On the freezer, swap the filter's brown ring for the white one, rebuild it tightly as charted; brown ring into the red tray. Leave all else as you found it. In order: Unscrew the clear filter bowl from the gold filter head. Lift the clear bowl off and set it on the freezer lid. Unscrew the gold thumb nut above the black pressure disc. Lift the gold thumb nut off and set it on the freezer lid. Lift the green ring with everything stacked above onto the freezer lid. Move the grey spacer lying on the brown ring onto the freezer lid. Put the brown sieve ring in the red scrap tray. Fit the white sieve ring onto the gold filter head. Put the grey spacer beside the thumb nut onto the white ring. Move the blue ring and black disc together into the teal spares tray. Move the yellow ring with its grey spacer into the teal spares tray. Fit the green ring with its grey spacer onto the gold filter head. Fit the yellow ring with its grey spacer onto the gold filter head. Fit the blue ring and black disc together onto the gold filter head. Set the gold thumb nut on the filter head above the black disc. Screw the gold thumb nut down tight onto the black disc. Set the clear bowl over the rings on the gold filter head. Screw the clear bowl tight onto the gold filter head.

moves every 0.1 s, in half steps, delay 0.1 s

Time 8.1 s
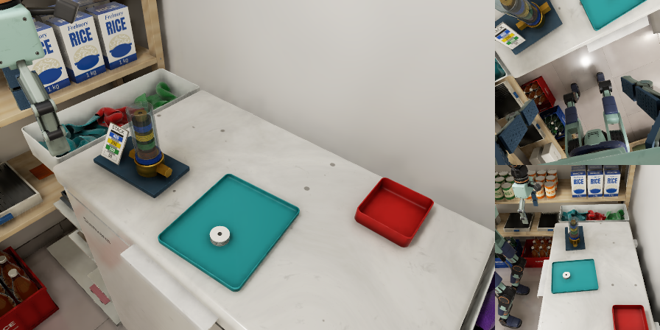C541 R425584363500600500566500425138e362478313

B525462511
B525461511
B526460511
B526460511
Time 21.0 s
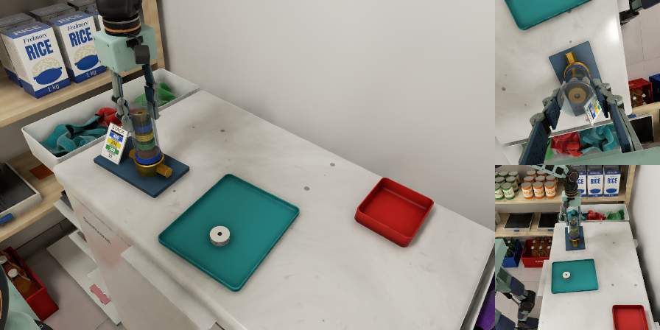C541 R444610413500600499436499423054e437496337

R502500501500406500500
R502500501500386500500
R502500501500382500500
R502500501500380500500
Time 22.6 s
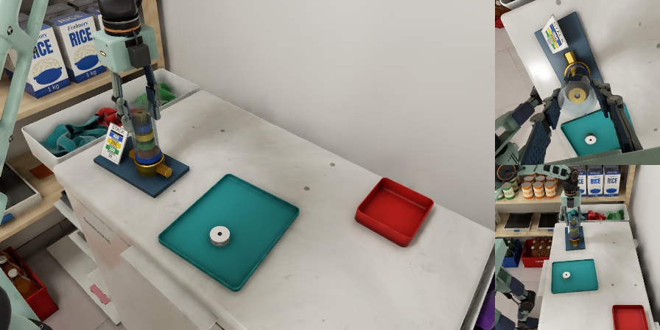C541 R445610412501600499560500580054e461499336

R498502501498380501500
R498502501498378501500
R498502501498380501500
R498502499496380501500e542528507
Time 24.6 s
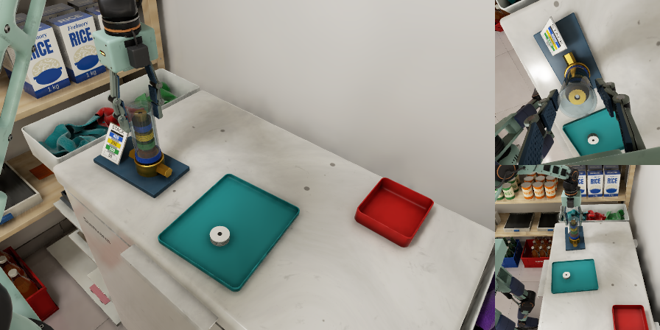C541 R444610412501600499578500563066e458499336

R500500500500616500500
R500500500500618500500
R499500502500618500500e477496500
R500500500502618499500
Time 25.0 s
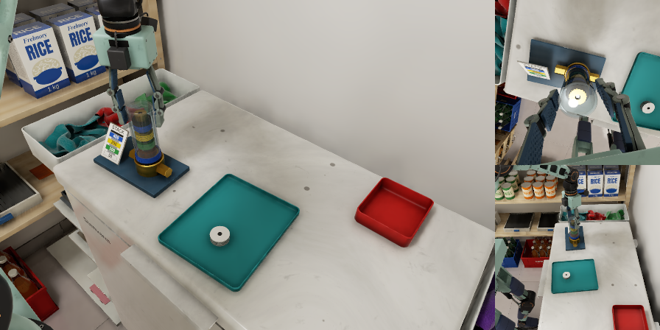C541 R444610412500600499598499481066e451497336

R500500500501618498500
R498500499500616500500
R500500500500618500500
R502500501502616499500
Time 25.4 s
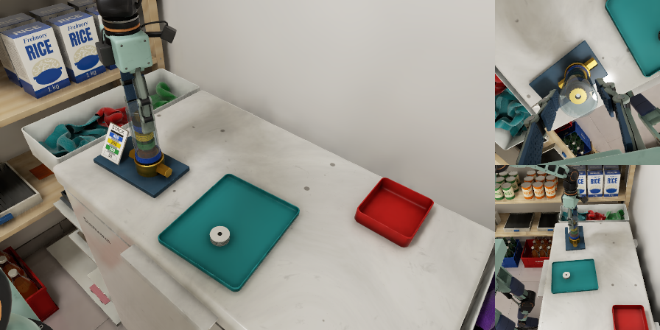C541 R444610412500600499547499412066e445496336

R500500500502618499500
R498500499500618500500
R500500500500608500474
R500502500500568500500
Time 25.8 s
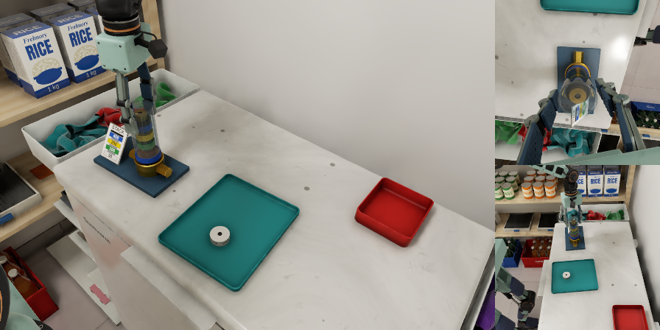C541 R444610412501600499462500407066e439496336

R500502500500526500500
hold
hold
hold
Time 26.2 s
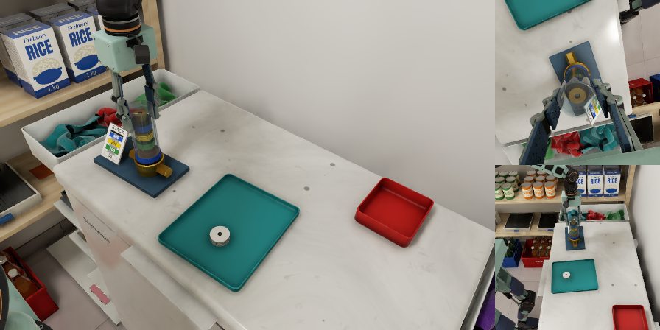C541 R444610413500600499436500423054e437496337

hold
hold
R502500501500450500500
R502500501500402500500
R502500501500384500500
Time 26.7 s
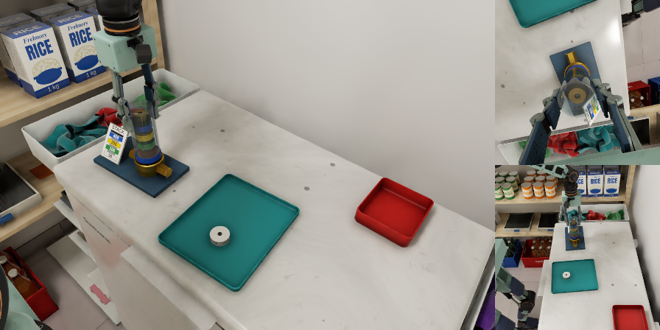C541 R444610412500600499447500415054e438496337

R502500501500382500500
R502500501500382500500
R501500502498380499500
R501500502498382499500
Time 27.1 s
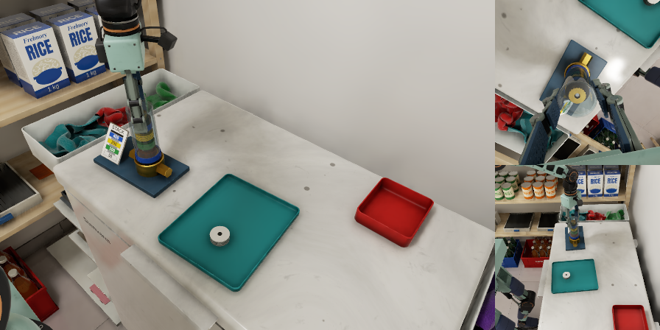C541 R444610412501600500531500405054e444496336

R501500502498382499500
R501500502498382499500e537508502
R501500502498382499500
R501500504498380499500
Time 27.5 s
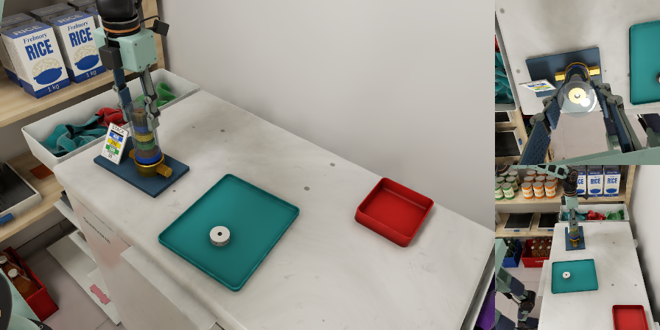C541 R444610412500600500593500463054e451496335

R501500504498382499500
R499500504498382499500
R499500504500380500500
R499500504500380500500
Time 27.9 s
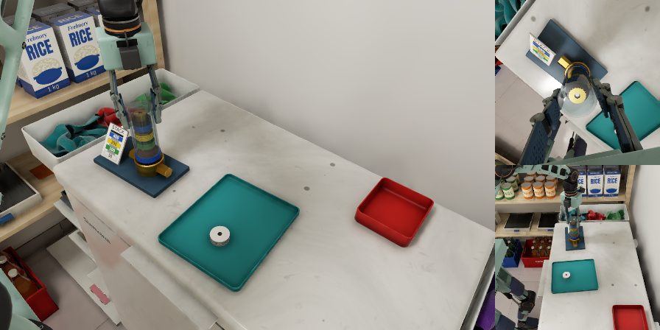C541 R444610412500600499588500547054e457498336

R499500502500382500500
R498500501498382499500
R498500501498382499500
R498500501498382499500e540520505
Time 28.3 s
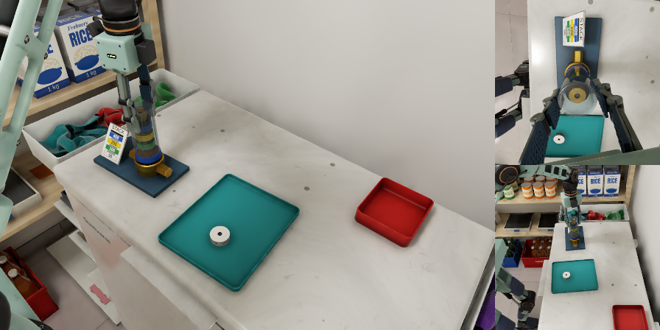C541 R444610412501600500519500598054e464500336

R498500499498382501500
R498500499496384501500
R498500499496392501512
R498500499496430499500
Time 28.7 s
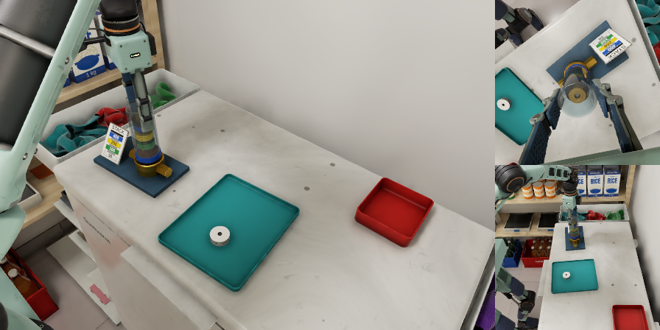C541 R444609412501600501436500577054e472504336

R500502500
hold
R500500500500508500500
R500500500500548500500
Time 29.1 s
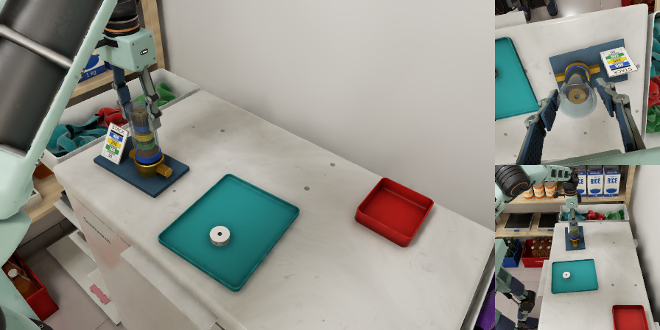C541 R444610412501600500416501554066e475506337

R501500498500592500500
R500500500502616501500
R500498500502620501500
R500500500500618500500
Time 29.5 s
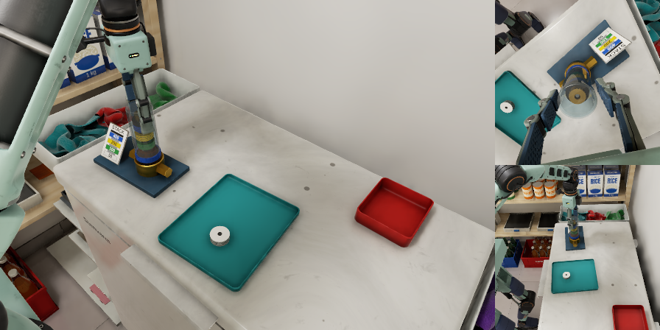C541 R444610412501600500459501591066e470503336

R500500500500616500500
R499500502501616498500
R500498500501616498500
R500500500502618501500
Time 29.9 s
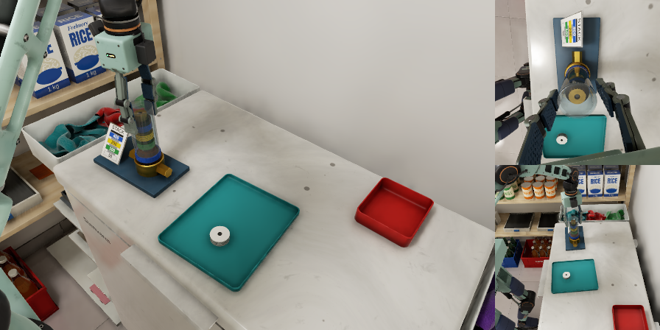C541 R444610412501600499543501590066e462500336

R500500500502618501500
R500500500500618500500
R499500502501618498500
R500500500501618498500
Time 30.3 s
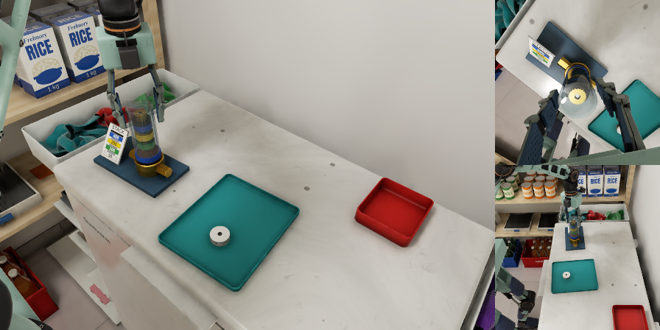C541 R444610412500600499597500524066e455497336

R500500500502618501500
R500500500502616501500e480496498
R500500500500616500500
R500500500500616500500
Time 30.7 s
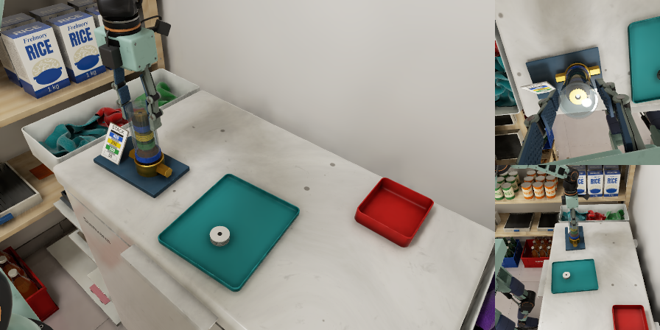C541 R444610412500600500580500440066e449496336

R500500500501618498500
R500500500501616498500
R500500500500616500500
R500500500500618500500
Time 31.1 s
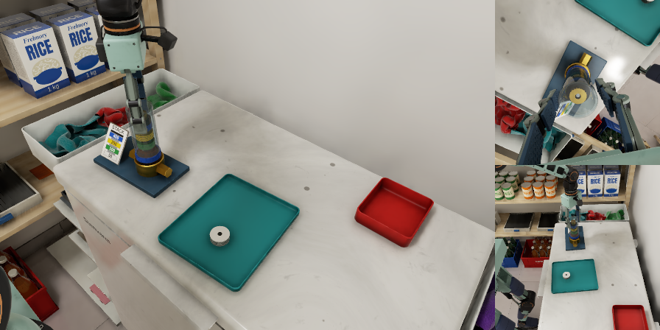C541 R444610413501600499506499400066e442496336

R500500500500610500474
R500500500501570498500
R500500500501526498500
hold
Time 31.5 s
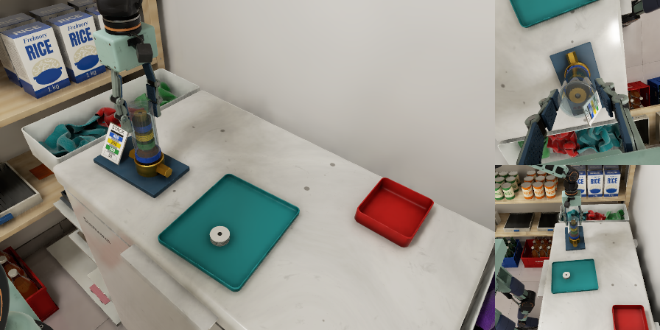C541 R444609413500600499437500422061e437496337

hold
hold
R502500501500492500500
R502500501500452500500
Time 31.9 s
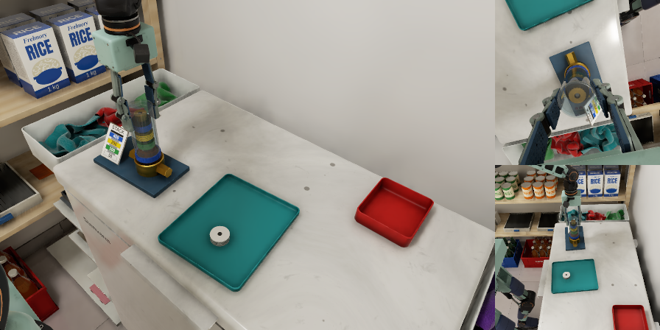C541 R444609412501600499436500423055e437496337

R500500500500406500500
R502500501499386502500
R502500501499382502500
R502500501499382502500
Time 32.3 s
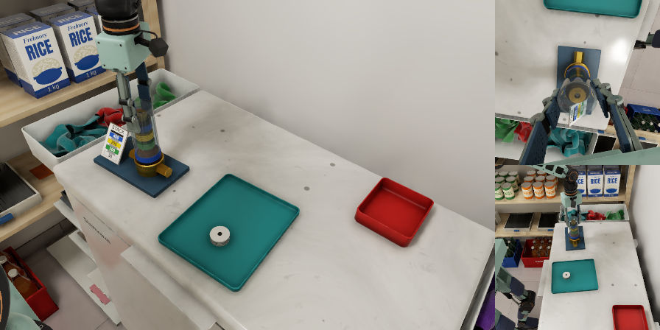C541 R444609412501600499488500401054e441496336

R501500502498384499500
R501500502498382499500
R501500502498384499500
R501500502498384499500
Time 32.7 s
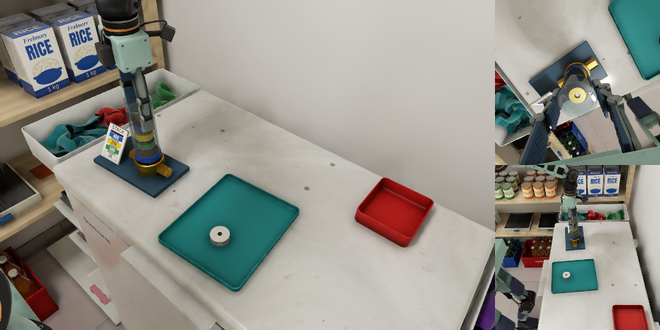C541 R444609412501600500569500428054e447496336

R501500502498382499500
R501500502498382499500e536510504
R499500502498382499500
R499500502500384500500
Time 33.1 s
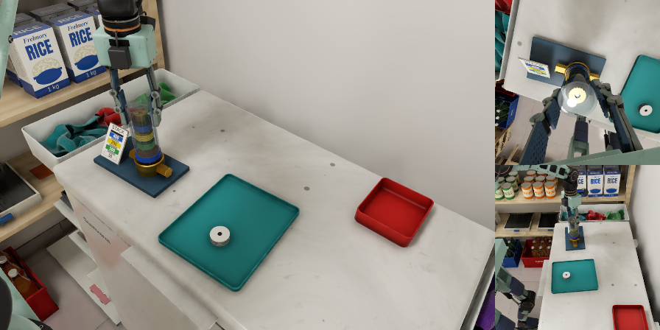C541 R444609412500600499600500507054e454497336

R499500502500384500500
R499500502500382500500
R499500502500384500500
R499500502498382499500
